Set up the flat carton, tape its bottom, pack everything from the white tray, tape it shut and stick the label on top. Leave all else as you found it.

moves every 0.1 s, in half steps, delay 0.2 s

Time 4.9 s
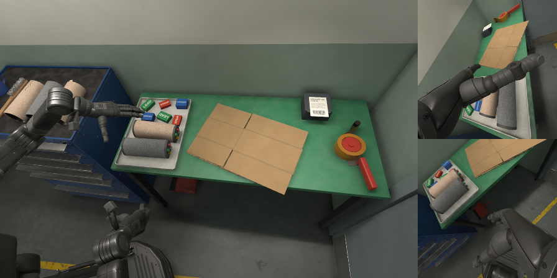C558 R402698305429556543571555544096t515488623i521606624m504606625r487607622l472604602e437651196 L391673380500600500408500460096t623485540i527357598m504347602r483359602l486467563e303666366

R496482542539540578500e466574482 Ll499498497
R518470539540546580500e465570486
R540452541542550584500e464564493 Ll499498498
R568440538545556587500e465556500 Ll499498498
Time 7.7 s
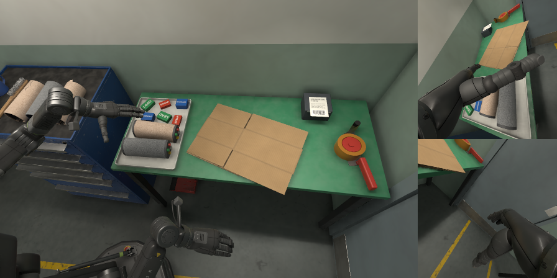C558 R478719279510599492599490494096t515488623i521606624m504606625r487607622l472604602e408688218 L391673380500600500408500460096t623485540i527357598m504347602r483359602l483460555e303665366

R495502497509510504500
R497502496505506503500
R497500496
hold
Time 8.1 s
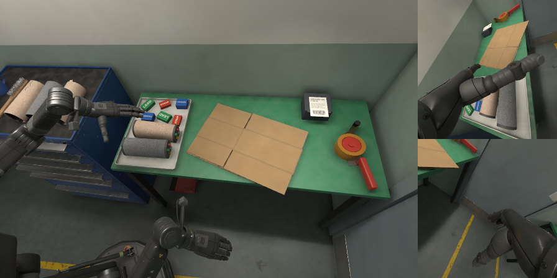C558 R477721280504600499598496482096t515488623i521606624m504606625r487607622l472604602e408687219 L391673380500600500408500460096t623485540i527357598m504347602r483359602l483460555e303665366

hold
R500498498
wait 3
R499496496
hold
R499496496
hold
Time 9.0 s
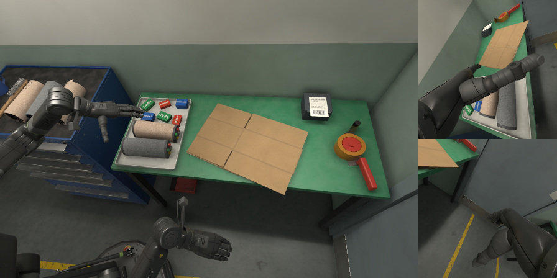C558 R477721279503600499598497481096t515488623i521606624m504606625r487607622l472604602e407688219 L391673380500600500408500460096t623485540i527357598m504347602r483359602l483460555e303665366

hold
L485490497
L464480495
L432466495
L403454494
L387446493
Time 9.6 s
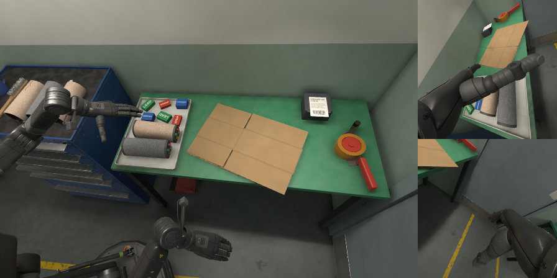C558 R477721279503600499598497481096t515488623i521606624m504606625r487607622l472604602e407688219 L389672380500600500408500460096t623485540i527357598m504347602r483359602l483460555e301665366

L380442492e446516476
L378442493e439502477
L378442493e428486477
L380444492e430478477
